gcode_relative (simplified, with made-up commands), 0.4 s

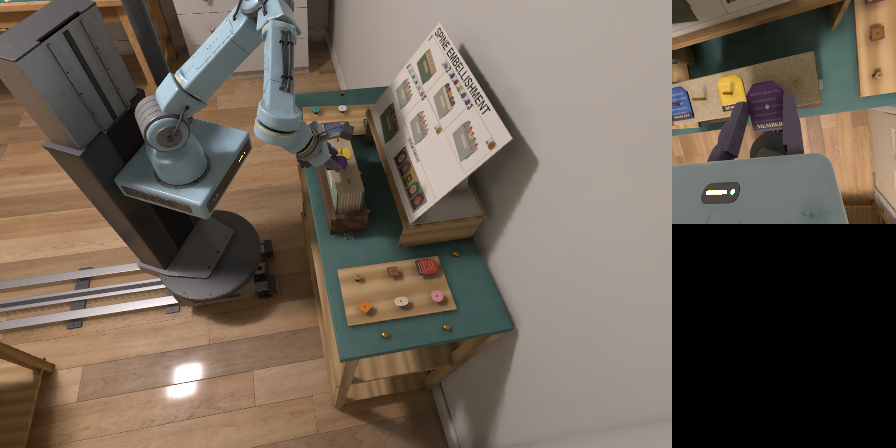R 550 -25 1011, 57 30 -76, 47 -88 0, 41. Base. Camera 708 -609 1670, -14 54 -83, 95 30 4

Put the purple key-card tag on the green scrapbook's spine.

G91 G1 X6.5 Y-31.8 Z-6.6 A-0.1 B0.2 C0.5 S34.8
